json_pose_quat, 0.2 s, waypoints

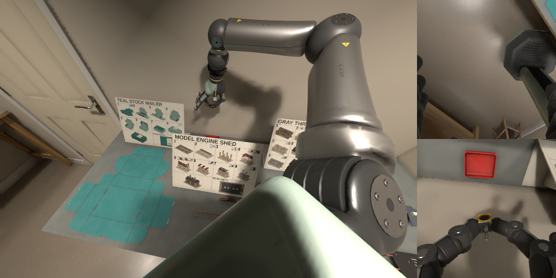R 593 -395 327, 19 -6 -98, 52 85 5, 8, tips 0 -15 144, 23 83 143, 0 11 146, -23 79 145. L 319 483 383, 0 0 -100, 0 -100 0, 126, tips 0 76 145, 23 -74 147, 0 -74 147, -23 -74 147. Base. Head -34 49. Camera 120 -44 740, 54 -37 -75, -57 -82 0
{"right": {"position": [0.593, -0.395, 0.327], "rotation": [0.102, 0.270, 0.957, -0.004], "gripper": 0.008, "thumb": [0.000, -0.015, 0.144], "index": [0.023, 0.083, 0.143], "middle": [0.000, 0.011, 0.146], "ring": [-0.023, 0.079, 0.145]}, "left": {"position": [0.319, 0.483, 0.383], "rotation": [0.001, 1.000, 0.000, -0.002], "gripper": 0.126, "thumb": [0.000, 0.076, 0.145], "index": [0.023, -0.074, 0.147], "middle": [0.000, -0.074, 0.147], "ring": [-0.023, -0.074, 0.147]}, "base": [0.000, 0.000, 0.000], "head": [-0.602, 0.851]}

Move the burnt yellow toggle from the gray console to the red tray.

{"right": {"position": [0.593, -0.394, 0.281], "rotation": [0.103, 0.270, 0.957, -0.003], "gripper": 0.000, "thumb": [0.000, -0.003, 0.139], "index": [0.023, 0.084, 0.143], "middle": [0.000, -0.006, 0.138], "ring": [-0.023, 0.078, 0.145]}, "left": {"position": [0.318, 0.483, 0.384], "rotation": [0.001, 1.000, 0.000, -0.001]}, "base": [0.000, 0.000, 0.001]}
